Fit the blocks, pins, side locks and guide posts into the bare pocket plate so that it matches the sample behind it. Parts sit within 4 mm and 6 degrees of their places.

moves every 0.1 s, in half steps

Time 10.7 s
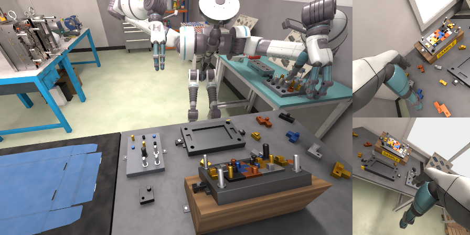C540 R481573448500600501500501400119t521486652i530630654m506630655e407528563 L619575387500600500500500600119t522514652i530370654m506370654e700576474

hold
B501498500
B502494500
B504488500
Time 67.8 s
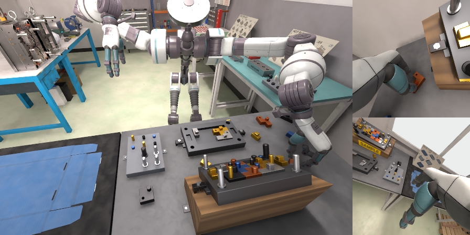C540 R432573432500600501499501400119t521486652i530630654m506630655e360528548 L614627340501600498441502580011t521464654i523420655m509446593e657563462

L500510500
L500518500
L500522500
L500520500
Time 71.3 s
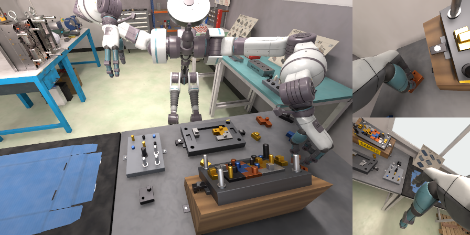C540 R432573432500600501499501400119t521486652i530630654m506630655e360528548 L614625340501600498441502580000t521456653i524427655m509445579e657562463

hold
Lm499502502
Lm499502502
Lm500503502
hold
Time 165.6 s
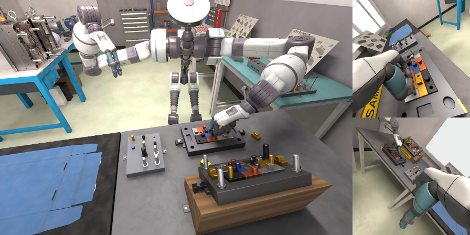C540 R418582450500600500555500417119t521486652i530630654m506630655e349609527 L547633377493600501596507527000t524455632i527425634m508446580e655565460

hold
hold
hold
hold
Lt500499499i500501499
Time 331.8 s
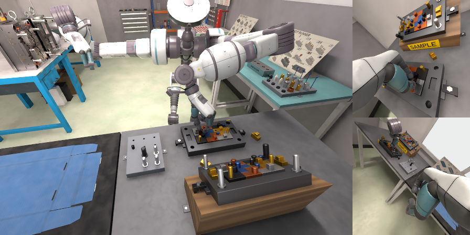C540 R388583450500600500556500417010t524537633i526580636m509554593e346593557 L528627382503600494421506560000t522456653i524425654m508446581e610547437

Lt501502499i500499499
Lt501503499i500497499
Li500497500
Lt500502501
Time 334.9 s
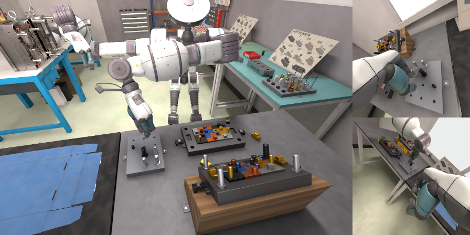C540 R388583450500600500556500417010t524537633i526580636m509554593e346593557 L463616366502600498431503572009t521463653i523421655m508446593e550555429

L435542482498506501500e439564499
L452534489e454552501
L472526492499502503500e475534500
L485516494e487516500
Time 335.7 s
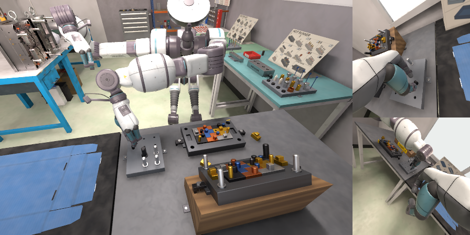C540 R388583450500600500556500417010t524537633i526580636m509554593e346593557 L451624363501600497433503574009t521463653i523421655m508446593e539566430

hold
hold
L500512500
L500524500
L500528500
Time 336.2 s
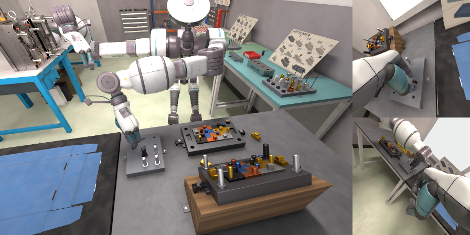C540 R388583450500600500556500417010t524537633i526580636m509554593e346593557 L451628363501600497433503575009t521463653i523421655m508446593e539568429

L500522500
L500514500
L500510500
hold
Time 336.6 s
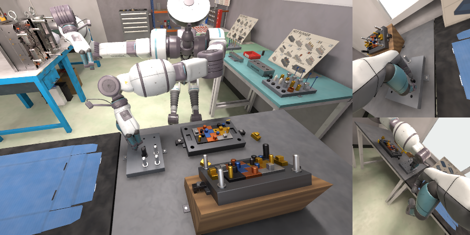C540 R388583450500600500556500417010t524537633i526580636m509554593e346593557 L451631363501600497433503574009t521463653i523421655m508446593e539570429

hold
hold
Lt500497500i501504500
Lt500496500i501505500
Li501505500
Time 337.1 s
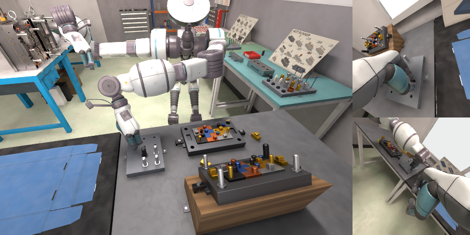C540 R388583450500600500556500417010t524537633i526580636m509554593e346593557 L451631363501600497433503574004t522460653i524425655m508446593e539570429

Lt500496500i500505500
Lt500497500i500505500
Lt500497500i500501500
Lt500499500i501503499
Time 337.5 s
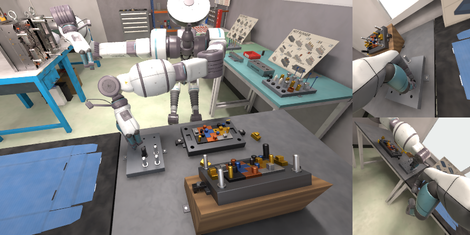C540 R388583450500600500556500417010t524537633i526580636m509554593e346593557 L451631363501600497433503574001t522458653i524427655m508446593e539570429

L500502500t500496499i501506498m500500498
Lt500493498i501510497m500501496
Lt500492497i501510497
Lt501491497i502510497m500500496
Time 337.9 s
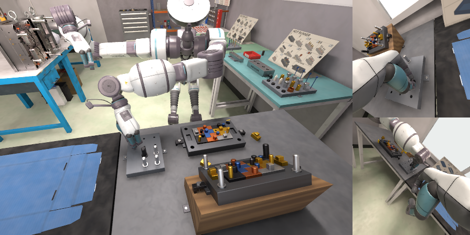C540 R388583450500600500556500417010t524537633i526580636m509554593e346593557 L451631363501600497433503574000t521457653i524429655m508447589e539570429

Lm500500496
L500498500m500500496
Lt501492498m500500496
L500494500
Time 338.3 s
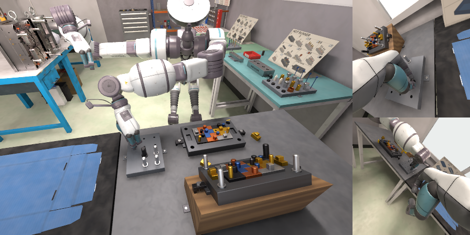C540 R388583450500600500556500417010t524537633i526580636m509554593e346593557 L451631363501600497433503574000t521457653i525429655m508446584e539570429

L500490500m500500496
L500486500
L500484500m500499497
L500482500
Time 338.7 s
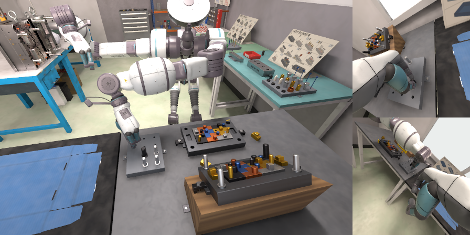C540 R388583450500600500556500417010t524537633i526580636m509554593e346593557 L451628363501600497433503574000t521457653i525429655m508446580e539569429

L500480500
L500482500t502491498i501509497m500499499
L500486500
L500492500
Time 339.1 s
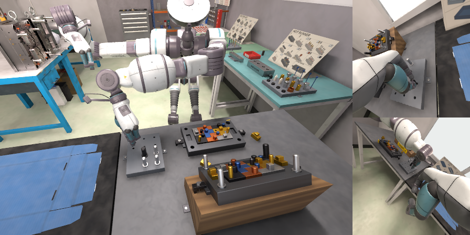C540 R388583450500600500556500417010t524537633i526580636m509554593e346593557 L451624363501600497433503574000t522457653i525429655m508444579e539567429

L500496500
hold
hold
Lm499501501
hold
hold
Lm500501501
hold
Lm500501501
Lm500501501
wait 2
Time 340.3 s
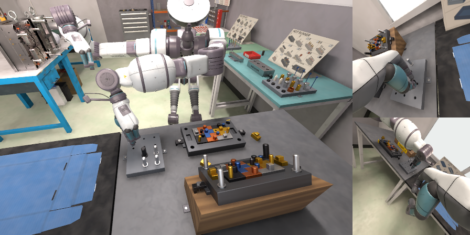C540 R388583450500600500556500417010t524537633i526580636m509554593e346593557 L451624363501600497433503574000t522457653i524429655m508447581e539567429

L516484503e514482497
L532468508500498500500
L553452512
L564448514500496500500
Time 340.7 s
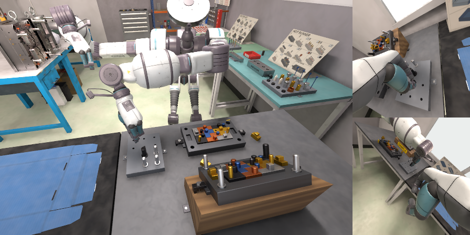C540 R388583450500600500556500417010t524537633i526580636m509554593e346593557 L457619364501600497433503574000t522457653i524429655m508447581e545563428

L577450516503496501500e576460494
L585456520503496501500e587440502
L594464521503494501500e588424511
L599476524504494499500e589434514
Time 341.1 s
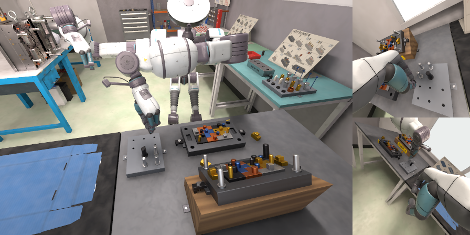C540 R388583450500600500556500417010t524537633i526580636m509554593e346593557 L474610368500600497430502572000t522457653i524429655m508447581e563551429

L603484525504494501500e597458512
L605496524504494501500e604484509
L604500522503494501500e601492511
L602500523503494501500e600494515
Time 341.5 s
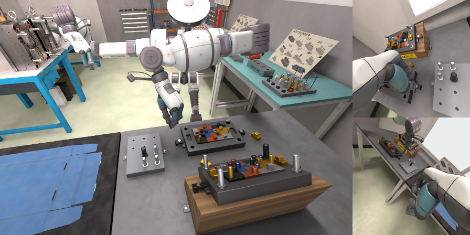C540 R388583450500600500556500417010t524537633i526580636m509554593e346593557 L496608373500600498427501569000t522457653i524429655m508447581e584545431

L603502525504494501500e599500518
L603502525504494499500e596502521
L603508525502494499500e592504524
L601516523502494499500e592504528
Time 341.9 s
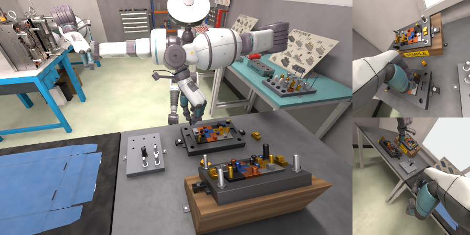C540 R388583450500600500556500417010t524537633i526580636m509554593e346593557 L515608378499600499425500566000t522457653i524429655m508447581e605546435

L598528522503494501500e590514529
L591536520503494501500e583522527
L582544519e574526526
L569546517502496499500e563524523
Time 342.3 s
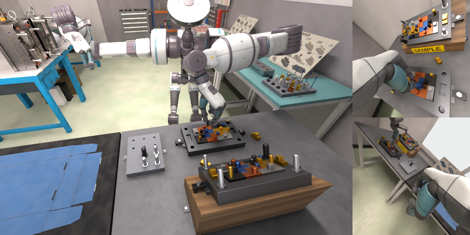C540 R388582450500600500556500417010t524537633i526580636m509554593e346593557 L535614382498600500422498563000t522457653i524429655m508447581e623550441

L553540514e541522516
L537530509502498499500e532516513
L523520505e520510508
L511510503502498499500
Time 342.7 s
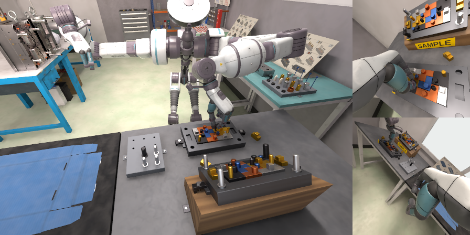C540 R388583450500600500556500417010t524537633i526580636m509554593e346593557 L545622385498600501421498562000t522457653i524429655m508447581e631553444

hold
L500500500
hold
hold
hold
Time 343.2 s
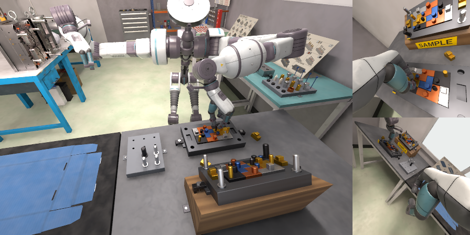C540 R388583450500600500556500417010t524537633i526580636m509554593e346593557 L546623385498600501421498561000t522457653i524429655m508447581e631553444

L499500498
L499502498
L500506500
L500506500
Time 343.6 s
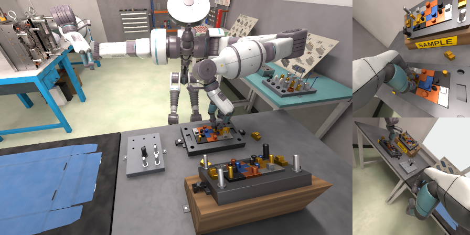C540 R388583450500600500556500417010t524537633i526580636m509554593e346593557 L546624385498600502421498561000t522457653i524429655m508447581e631554444

L500506500
L500508500
L500510500
L500508500
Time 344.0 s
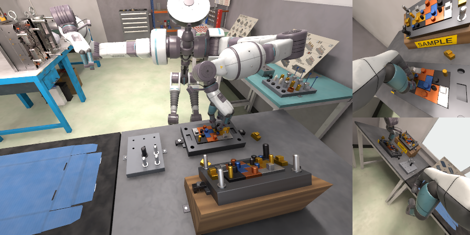C540 R388583450500600500556500417010t524537633i526580636m509554593e346593557 L546625385498600501421498561000t522457653i524429655m508447581e631555444

L500506500
L500504500
hold
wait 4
Lt501496499i501505499m500501500
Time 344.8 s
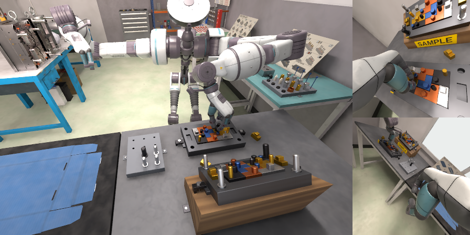C540 R388583450500600500556500417010t524537633i526580636m509554593e346593557 L546626385498600501421498561000t522457653i524429655m508447581e631555444

Lt500499500i500501500m500500501
Lt500501500i500499500m500499500
L500502500m500499500
Lt500501500i500499500
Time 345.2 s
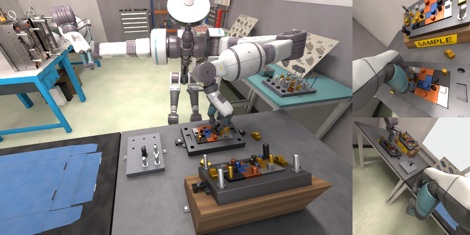C540 R388583450500600500556500417010t524537633i526580636m509554593e346593557 L546626385498600501421498561002t521459653i525427655m508446582e631555444

Lt500501500
Lt500505500i499495500
Li498493499m500499504
Lt500503500i498492499m501499505
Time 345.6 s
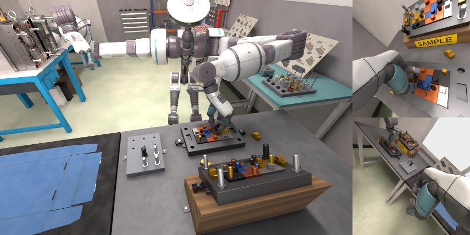C540 R388583450500600500556500417010t524537633i526580636m509554593e346593557 L546626385498600501421498561009t521463653i524423655m508446584e631555444

Lt501500500m501500504
Lt500499500m500500503
Li500501501m500500503
Li500502501
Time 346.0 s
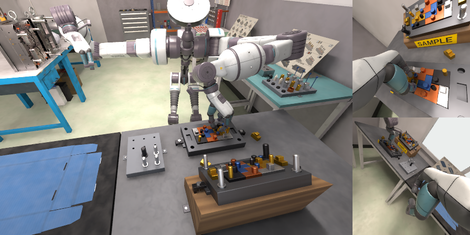C540 R388583450500600500556500417010t524537633i526580636m509554593e346593557 L546626385498600501421498561010t521463653i523419655m508446588e631555444

Li500503500m500500503
Lm500500503
hold
Lm500500502
L500496500
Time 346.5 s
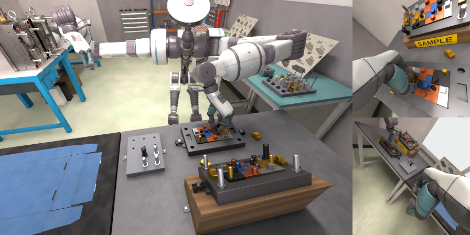C540 R388583450500600500556500417010t524537633i526580636m509554593e346593557 L546626385498600501421498561009t521463653i523421655m509446592e631555444

L500492500
L500486500
L500482500
L503478501
